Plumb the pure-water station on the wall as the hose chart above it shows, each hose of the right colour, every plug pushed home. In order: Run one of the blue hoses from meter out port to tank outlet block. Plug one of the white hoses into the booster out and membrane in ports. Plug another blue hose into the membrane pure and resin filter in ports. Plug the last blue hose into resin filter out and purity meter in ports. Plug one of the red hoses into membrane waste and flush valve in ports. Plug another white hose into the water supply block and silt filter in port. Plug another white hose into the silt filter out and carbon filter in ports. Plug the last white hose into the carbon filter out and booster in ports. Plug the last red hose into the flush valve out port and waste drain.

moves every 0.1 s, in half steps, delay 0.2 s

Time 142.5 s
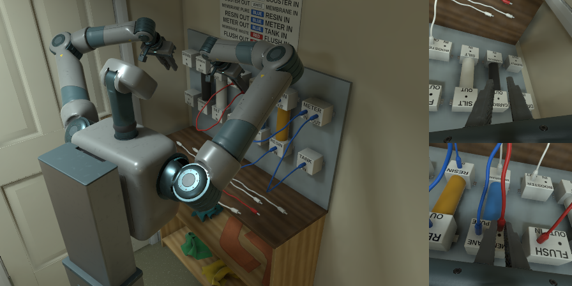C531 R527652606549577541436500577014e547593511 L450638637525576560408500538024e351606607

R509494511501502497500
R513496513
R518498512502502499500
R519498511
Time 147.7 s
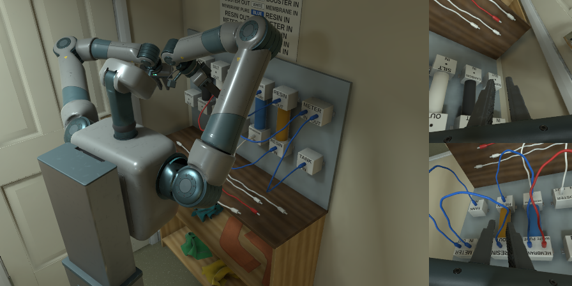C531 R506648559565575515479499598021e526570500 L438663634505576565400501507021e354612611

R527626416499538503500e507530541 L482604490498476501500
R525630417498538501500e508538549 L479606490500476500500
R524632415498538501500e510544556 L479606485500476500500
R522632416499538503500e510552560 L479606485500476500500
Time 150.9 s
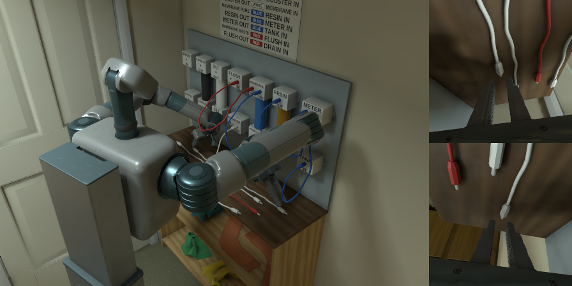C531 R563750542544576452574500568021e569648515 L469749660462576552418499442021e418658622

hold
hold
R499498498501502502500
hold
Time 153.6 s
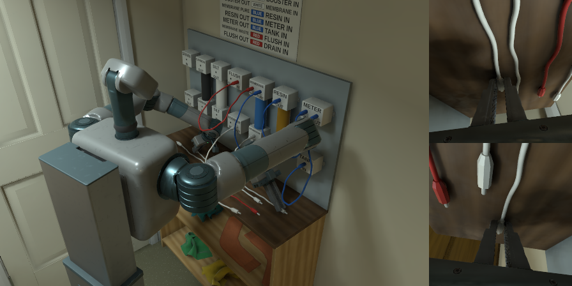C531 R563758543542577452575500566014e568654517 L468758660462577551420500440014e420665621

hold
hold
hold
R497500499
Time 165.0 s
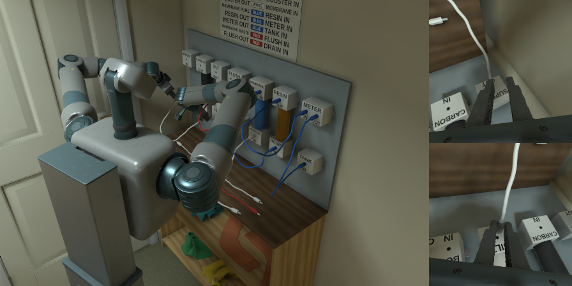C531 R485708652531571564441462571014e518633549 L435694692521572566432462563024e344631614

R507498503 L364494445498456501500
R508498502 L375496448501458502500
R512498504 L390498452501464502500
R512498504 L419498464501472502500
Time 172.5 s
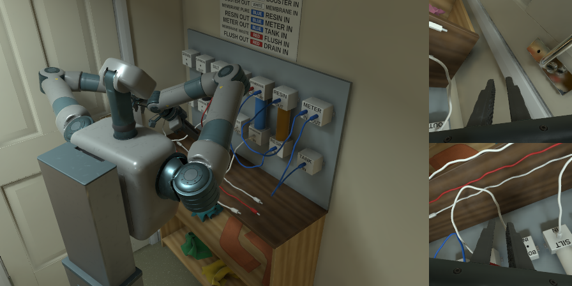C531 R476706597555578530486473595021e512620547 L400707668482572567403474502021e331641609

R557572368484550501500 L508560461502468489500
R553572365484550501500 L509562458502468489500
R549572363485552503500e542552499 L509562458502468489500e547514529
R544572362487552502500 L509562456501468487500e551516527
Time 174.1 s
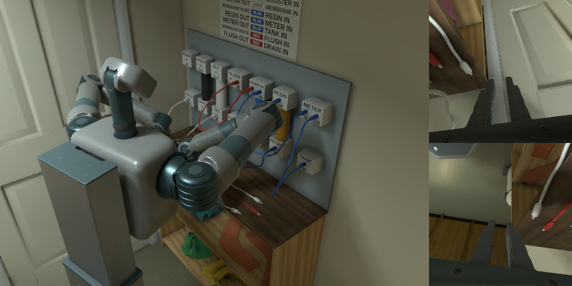C531 R504745531544577454574498567021e544651539 L414744651461576552419498442021e365655624

R605508577500504500500e536494474 L593508570
R605508577499504498500 L595508572501498497500
R603508578499504498500 L593508570501498497500
R602508577500504500500 L591510567
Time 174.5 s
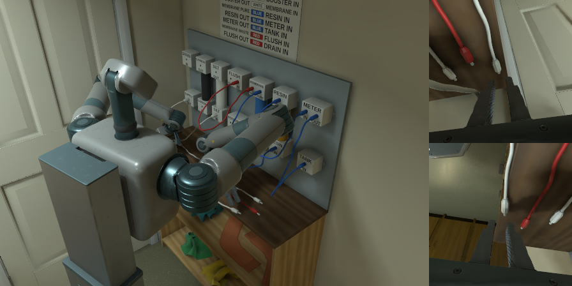C531 R520747543542577451576500565021e550650534 L428746663460576551420498440021e380656626

R595508572502504499500 L586508563502498496500
R580506558 L572506551
R558504541502502499500 L551504538
R534502523 L530500521502500499500
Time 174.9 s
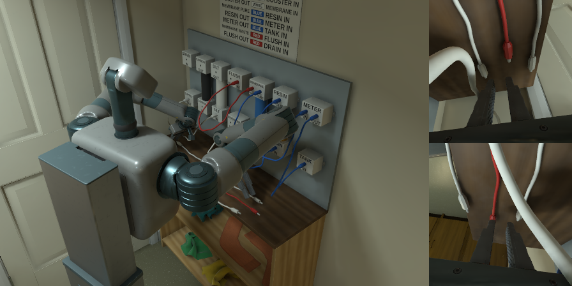C531 R535749555540576449578500562021e553652533 L442749673460577550421499439021e394658626

hold
R507498503
L502496499
hold
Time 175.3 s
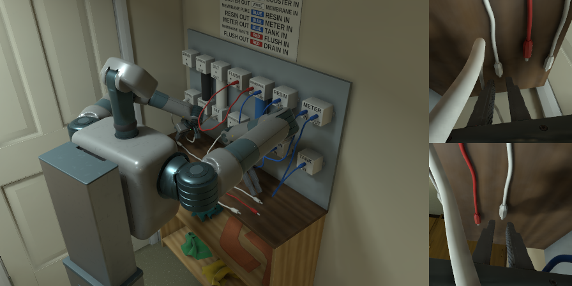C531 R539749559540576450579500562021e553652532 L446749676460577550421499438021e398659626

R499498498500500500500
hold
hold
hold
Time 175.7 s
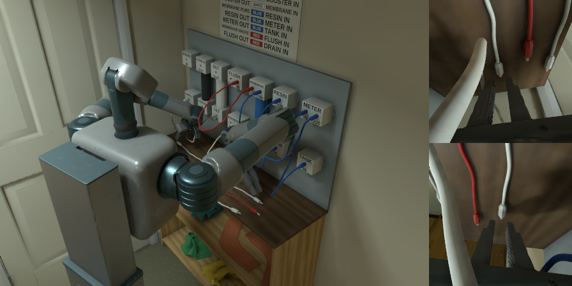C531 R539749559540576450579500562021e553652532 L446749676460577551421500439021e398659626

hold
R501508497500496500500 L499506498
R502516499500494500500 L498514497
R500526500500490500500 L498524497502502499500
R500532500500490500500 L498528497
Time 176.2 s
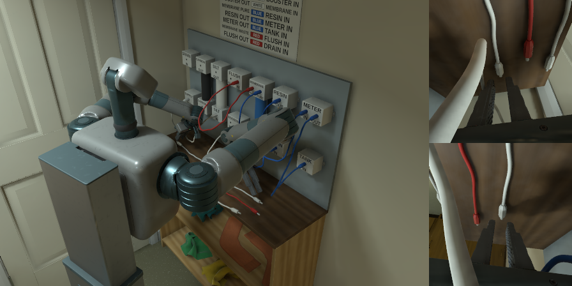C531 R539750559541576450578500563021e552653533 L446750676460577551421500438021e398660626

R500532500 L498530497
R501532497 L499528498
R501528497 L501526497
R501522497 L501522497
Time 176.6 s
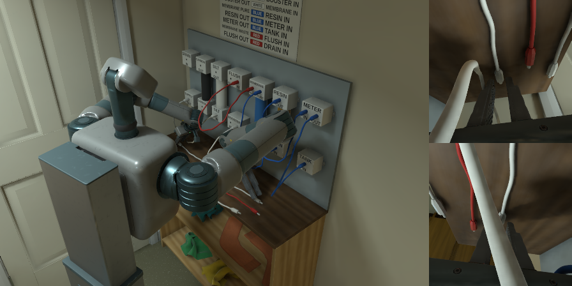C531 R539755559543576452575500566021e551656534 L445755676461576551421500439021e398663626

R501514497
hold
hold
R501500497498500501500 L501498497
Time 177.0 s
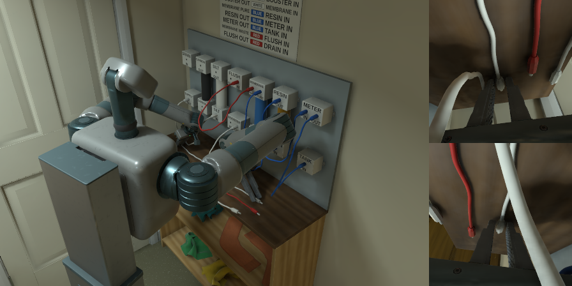C531 R539758559543577452575499566021e551658534 L445758676461576551421500439021e399665625

R501500497498500501479 L501498497500500500479
hold
hold
hold
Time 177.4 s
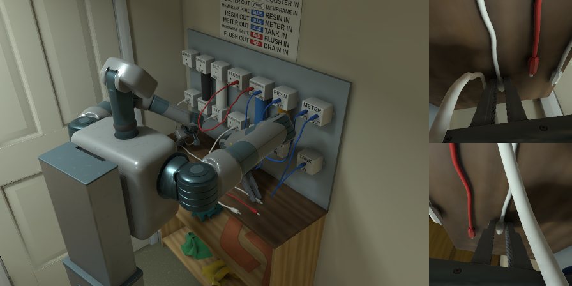C531 R539758559542577452575500566014e551658534 L445758676461576551421500439014e399665625

hold
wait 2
R497490495 L499486496
R492478491 L495476492
R478462481 L480458480
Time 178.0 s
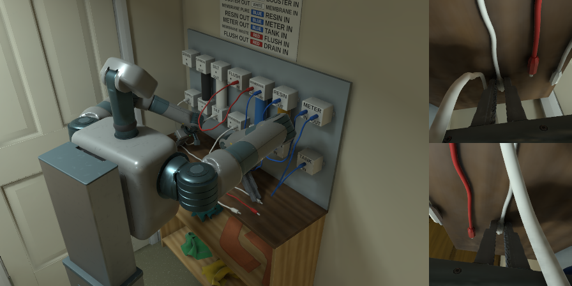C531 R539758559542577452575500566014e551658534 L445758676461576551421500439014e399665625

R463448469 L461446466500502500500
R443442456502494499500 L438438449499506503500
R426442445502488499500e490454507 L422436439501512504500
R417444442504480499500e482452512 L409434430500520507500
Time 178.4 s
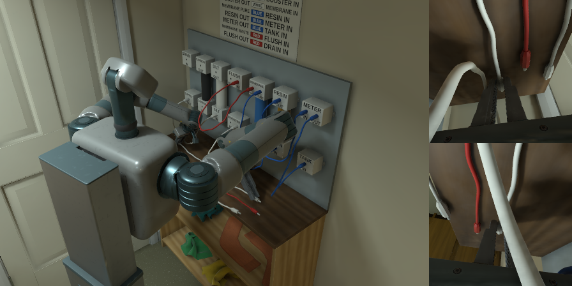C531 R536753557543577452575500567014e552653533 L442752673462576552420501440014e391659626

R414444444507472500500 L403432427501526509500
R412444450509468499500 L403430427499532510500
R412440457509466499500 L405430428500534512500
R423430474509466499500 L425434439500536512500
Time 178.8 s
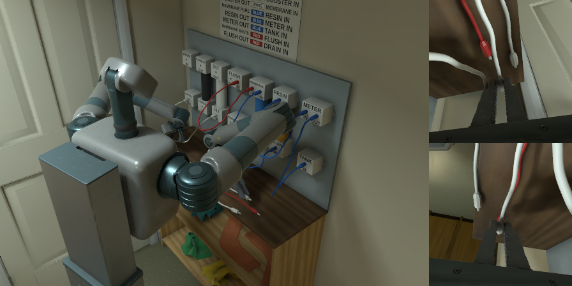C531 R522744548549578461566497575014e549645535 L428742663466575557414498450014e372652625

R436416494509466499500 L444436455500534512500
R455398522507466500500 L471440478500534512500
R471384543507468500500 L492442495502532511500
R479376556507468500500e462384486 L506446506502532511500
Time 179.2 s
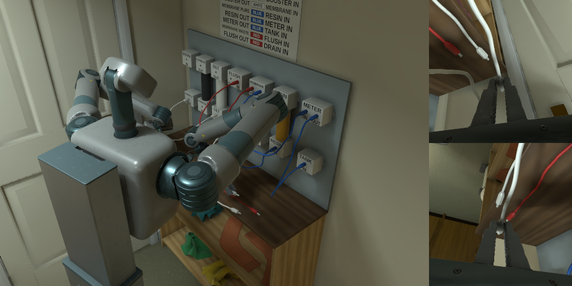C531 R510732545555579475550492586014e542635538 L416731654474573563406494468014e356647621

R481372562509470499500e455368479 L512448511501532509500e473472484
R480370565508470497500e455374475 L515448512501532509500
R478368565509470499500 L514448510501530509500
R478368565509470499500 L517448508501530509500
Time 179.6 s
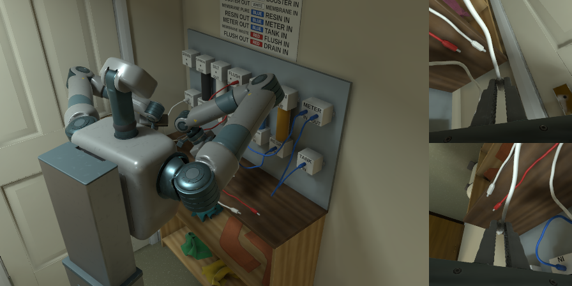C531 R507713554559580488534488593014e536616535 L417723655481572567402488485014e351642619

R478368565509470499500e475418466 L519448507501530509500
R475370564511470498500e461402458 L520450506503530508500
R470370565511470498500e457404456 L519450504503532508500
R468368564511468498500e461416458 L518452502503532508500
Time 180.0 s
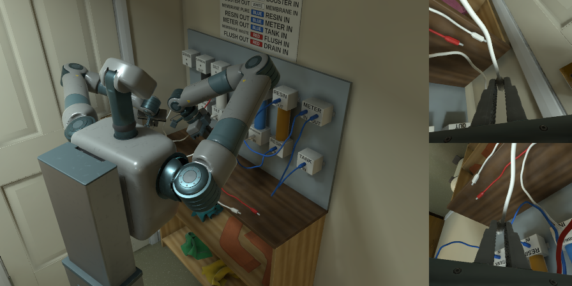C531 R503692565560580502519484597014e532601530 L419715657489571570401483502014e347639617

R465368563509470499500e472436464 L518452502503530508500
R467370562509470499500e477448468 L520452501501530509500e471496485
R467370562509470499500 L522454500501530509500e472506487
R464370562509470499500 L519454500501530509500
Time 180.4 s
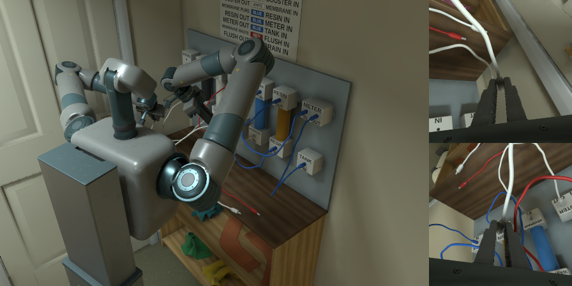C531 R497672576559579516502479598014e526588523 L422708658498570572404479518014e342636614

R461372561509470499500 L521456499503530508500
R464386566511468498500 L530462502503532508500
R472404575511466498500 L545472511501534509500
R488438591512464497500 L572488527501536509500
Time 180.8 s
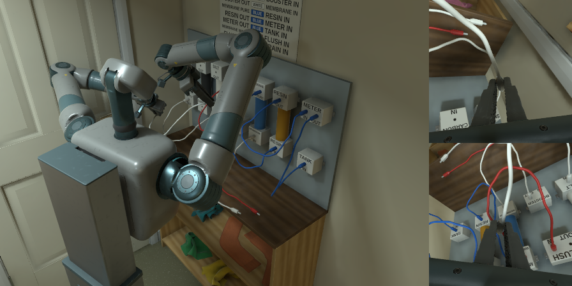C531 R492651586555578529486475596014e523582519 L425701658507570572409474534014e338637612

R500466607513460498500 L598502541502540511500
R508490619513458498500 L619516551502542511500
R510502622513456498500 L629522555502544511500e584486534
R511508619513456498500 L629526555502544511500
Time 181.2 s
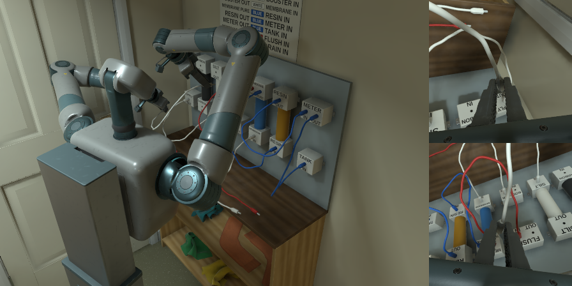C531 R489642601549576543467470589014e524584520 L437700663517570569420469551014e345635615

R512510614513460498500 L623526554502542511500
R519512595512468500500 L608526549503532508500
R526514576510478501500 L590522544502524503500
R529512552507486500500 L565514534
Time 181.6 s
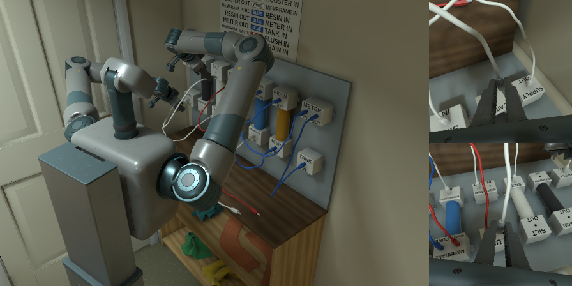C531 R491643621538572558447465578014e529592524 L457704673528571564436464568014e359633620

R525508531 L541508523
R516502514 L521502510500502500500
hold
hold
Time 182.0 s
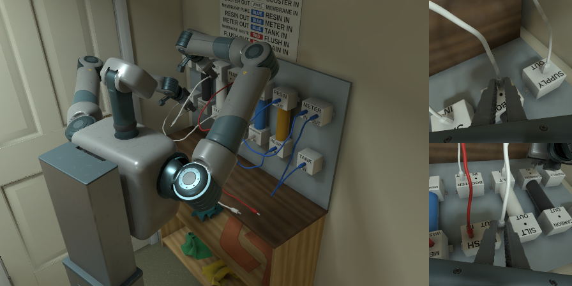C531 R495645630533570563442463572014e532596526 L467707679532571562442463572014e366634622

hold
hold
hold
hold
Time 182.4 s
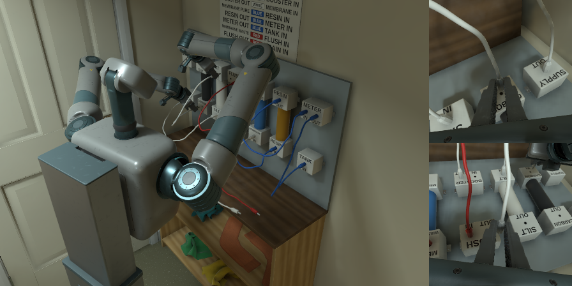C531 R496645631533570563441463572014e532596526 L468707679532571562442463572014e366634622

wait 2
L506498498501500502500
L513498501
L517498504503500501500
L519498507
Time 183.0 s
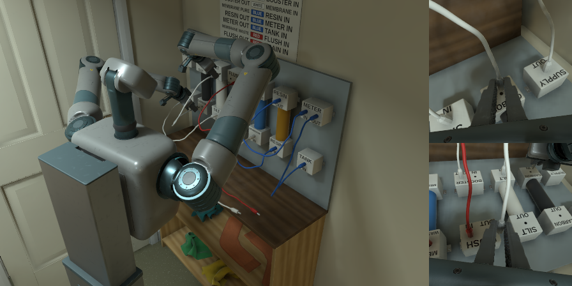C531 R496645631533570563441463572014e532596526 L468707679532571562442463572014e367634622

L518498510
L519498511
L519496511
L517496511
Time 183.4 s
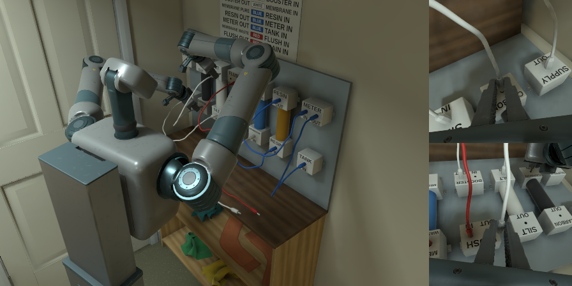C531 R496645631533570563441463572014e532596526 L471708681532571563442462572014e370634623

hold
hold
hold
hold
